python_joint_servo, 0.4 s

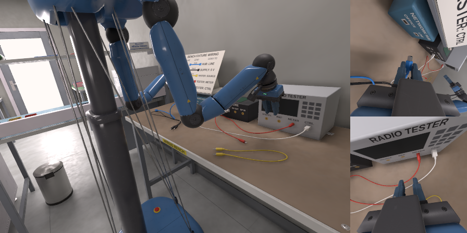R joints 29 6 120 12 -105 -23, 479 -385 133, 40 0 -91, 0 -100 0, 24. L joints 15 -3 120 40 -101 25, 458 172 114, 33 -57 -75, 32 -68 66, 18. Torso joints 732. Base. Camera -255 -742 403, 52 79 -33, 81 -58 -11
right.servo_j([0.502, 0.106, 2.099, 0.204, -1.833, -0.410])
right.gripper.move(0.024)
left.servo_j([0.267, -0.061, 2.099, 0.707, -1.758, 0.430])
left.gripper.move(0.018)
torso.move(0.732)
base.move(0.000, 0.000, 0.000)

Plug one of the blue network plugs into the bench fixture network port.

left.servo_j([0.095, -0.090, 1.934, 0.886, -1.418, 0.196])
left.gripper.move(0.000)
